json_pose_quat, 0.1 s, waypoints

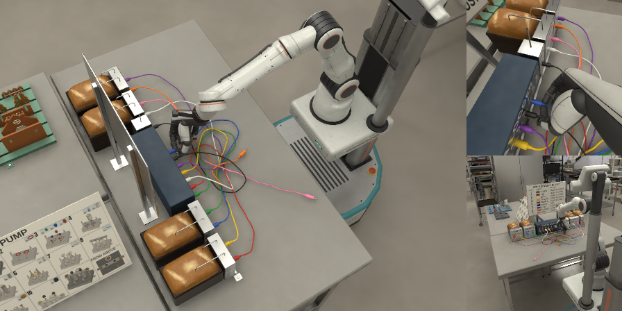R 727 -61 41, 45 37 -81, -4 -90 -43, 0, tips 24 53 155, 26 78 158, 9 61 105, -14 57 94, -30 55 85. Base. Camera 1070 799 1583, -29 -42 -86, -86 51 4
{"arm": {"position": [0.727, -0.061, 0.041], "rotation": [0.212, -0.949, 0.072, -0.222], "gripper": 0.000, "thumb": [0.024, 0.053, 0.155], "index": [0.026, 0.078, 0.158], "middle": [0.009, 0.061, 0.105], "ring": [-0.014, 0.057, 0.094], "little": [-0.030, 0.055, 0.085]}, "base": [0.000, 0.000, 0.000]}

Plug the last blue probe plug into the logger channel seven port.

{"arm": {"position": [0.728, -0.060, 0.041], "thumb": [0.026, 0.062, 0.151], "index": [0.028, 0.068, 0.152], "middle": [0.009, 0.061, 0.100], "ring": [-0.014, 0.057, 0.090], "little": [-0.029, 0.056, 0.081]}}
